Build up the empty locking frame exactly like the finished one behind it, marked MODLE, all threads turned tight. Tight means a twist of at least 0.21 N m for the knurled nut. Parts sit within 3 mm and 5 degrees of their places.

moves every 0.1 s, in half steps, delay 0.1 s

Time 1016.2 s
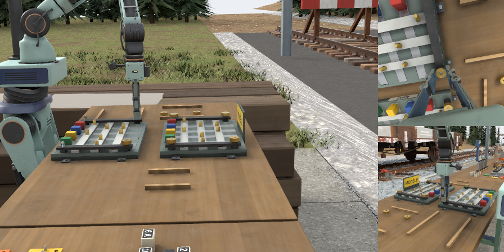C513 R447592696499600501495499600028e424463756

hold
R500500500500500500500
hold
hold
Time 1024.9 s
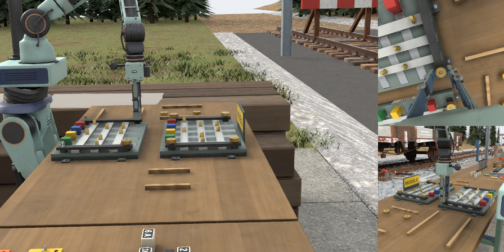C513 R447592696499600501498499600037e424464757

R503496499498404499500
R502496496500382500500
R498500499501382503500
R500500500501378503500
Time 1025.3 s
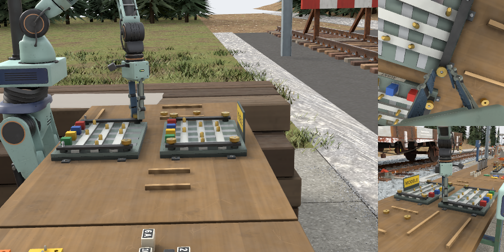C513 R448592696500600500435500576037e421457749

R500500500501378503500
R500500500499378502500
R499500502499382502500
R497500501502380501500
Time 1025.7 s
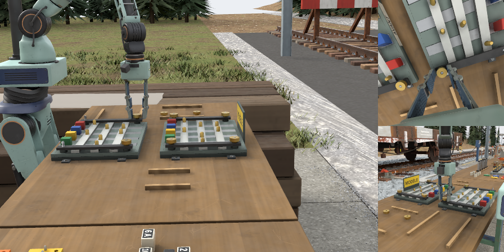C513 R448591696500600500400500495037e417452740

R497502501503380504500
R498502499501382503500
R500502500502382501500
R500500500502380501500
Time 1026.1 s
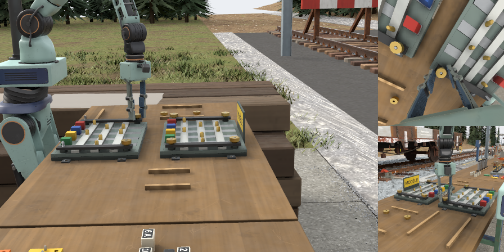C513 R448592696500600500442500419037e414449730

R498500499502380501500e486494467
R499502502502382501500
R499502502502380501500
R500500500502380501500
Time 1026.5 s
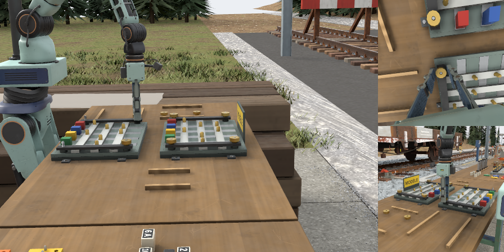C513 R448592696500600500527500404037e410447722

R498500499500380500500
R499502502500380500500
R499502502502382501500
R498504499501382503500
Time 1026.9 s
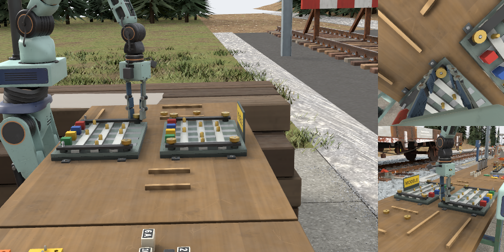C513 R448591696500600500592500461037e406447714

R498504499502380501500
R499504502502382501500
R497504501502388501482
R497504501502430501500
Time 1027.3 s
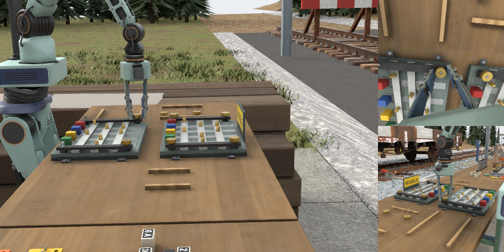C513 R448591696500600500589500546037e402448705

R496504503502474501500
hold
R496504503499500502500
hold
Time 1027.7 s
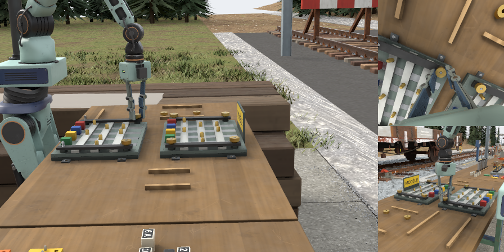C513 R448591696501600500577500564028e400448701

R496504503499510502500
R496504503499552502500
R496504503499598502500
R497504501499618502500e524494547
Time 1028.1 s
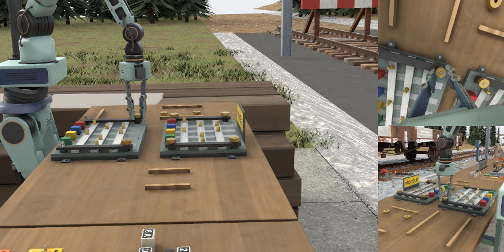C513 R448591696501600500590499544028e401448703

R499502502499622502500
R499502502497624501500
R499502502497624501500
R499502502498622499500
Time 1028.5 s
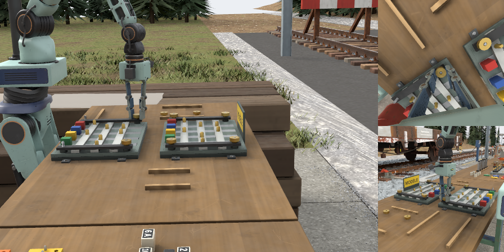C513 R448591696500600500591500458028e405447712

R500502500498622499500
R502500501498622499500
R502500501498624499500
R503500499498620499500
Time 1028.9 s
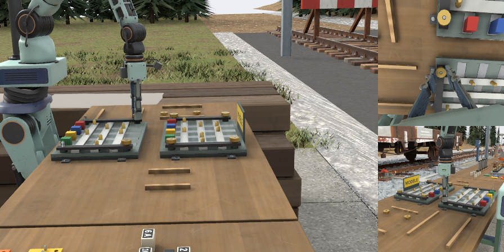C513 R448592696500600501522501402028e409447720

R503500499498618499500
R503498499498620499500
R504498497496620498500
R504498497496622498500e521514554
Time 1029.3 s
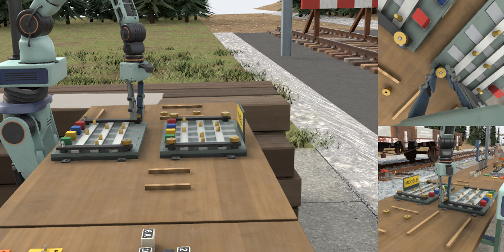C513 R448592696500600501438501422028e412448727

R504498497496620498500
R504498497498618499500
R504498497498620499500
R504496497498620499500
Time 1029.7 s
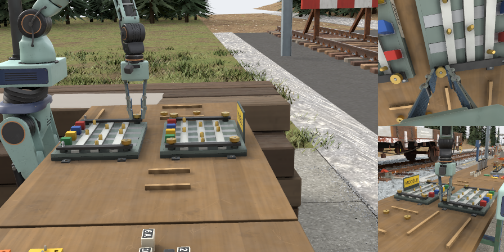C513 R448592696500600501400500499028e417452737

R504496497496622498500
R504496497496622498500
R505496498498620499500
R505494498499622497500
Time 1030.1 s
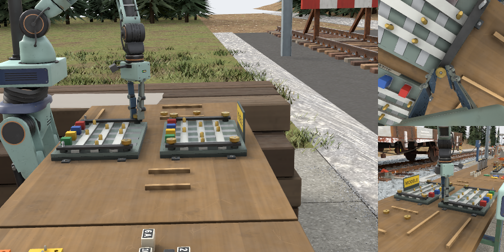C513 R447592696499600501437499578028e420456747

R505494498497612496500e513526543
R505494498497570496500
R505494498496524498500
R505494498498504499500
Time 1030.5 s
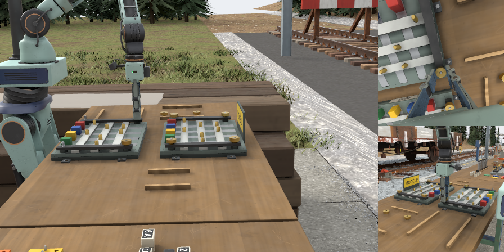C513 R447592696500600501497499600028e423461754

hold
hold
R500500500500500500500
hold
hold
hold
R500500500500500500500
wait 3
R500500500500500500510
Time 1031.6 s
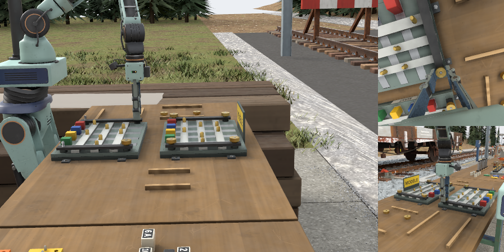C513 R447592696499600501498499600028e424462755

R500500500500500500509
hold
hold
hold
R500498500498468499500
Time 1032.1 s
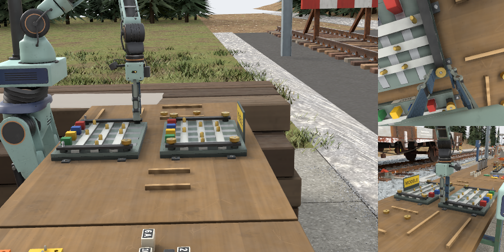C513 R447592696499600501498499600037e424462755

R503496499498418499500
R503496499500388500500
R501500498501380503500
R500500500501382503500
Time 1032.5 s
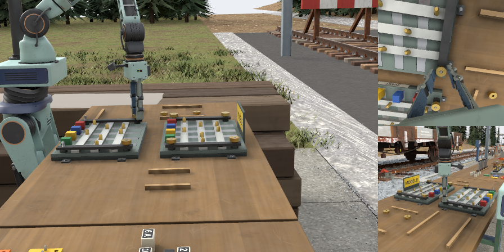C513 R448592696500600500450500586037e421457750

R500500500501380503500
R498500499501380503500e487482461
R498502499502382501500
R499502502502380501500
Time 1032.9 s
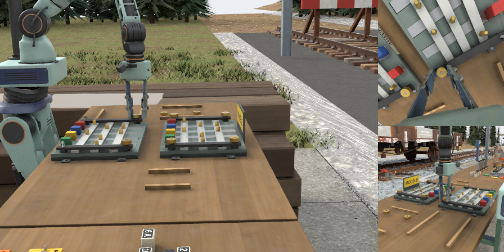C513 R448592696500600500401500516037e418453741

R500500500500380500500
R500500500501378503500
R498502499501378503500
R498502499502380501500
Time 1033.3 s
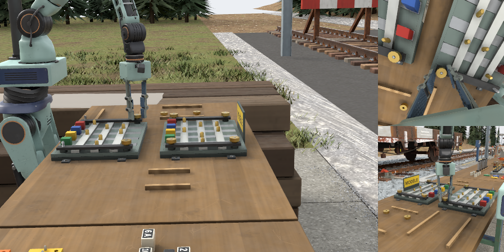C513 R448592696500600500426500432037e414449731

R496502503502382501500
R500500500502380501500e486494467
R499500502501380503500
R499502502501382503500
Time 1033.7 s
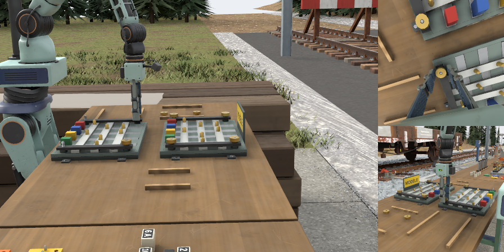C513 R448592696500600500507500400037e411448723

R500502500502382501500
R498502499502380501500
R499504502502380501500
R500504504502378501500
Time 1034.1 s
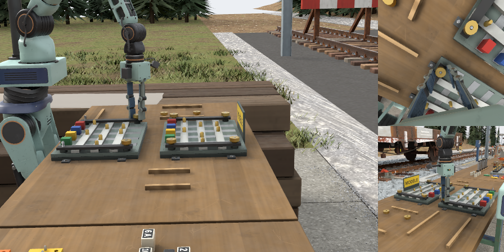C513 R448591695500600500582500442037e407447715

R499506502502382501500
R497506501502382501500
R499506497502380501482
R496506503502410501500
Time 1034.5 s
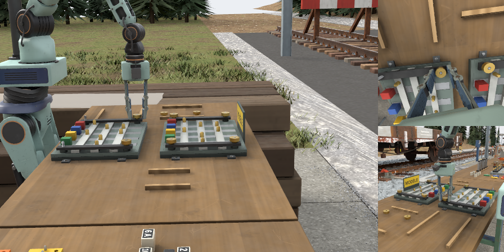C513 R448591696500600500596500528038e403447706

R495506504501460503500
hold
hold
hold
